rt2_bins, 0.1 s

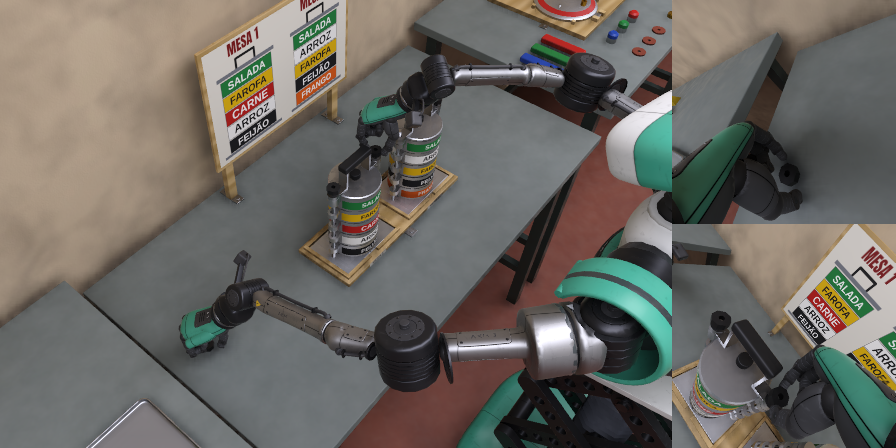R 619 38 246, -1 1 -100, 93 38 0, 11, tips 15 29 124, 15 64 125, 7 45 63, -11 42 56, -22 42 51. L 672 511 18, 0 -1 -100, -75 -66 0, 26, tips 15 -18 125, 15 -75 125, 6 -44 74, -10 -40 66, -21 -39 60. Base. Camera 36 869 1201, 41 -50 -76, -77 -64 0

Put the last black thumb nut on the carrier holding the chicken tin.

0 128 128 128 128 128 128 255 128 128 128 128 128 128 128 128 128 128 128 128 128 128 128 128 128 128 128 128 128 185 128 128 128 128 128 128 128 128 128 128 128 128 128 128 128 128 128 128
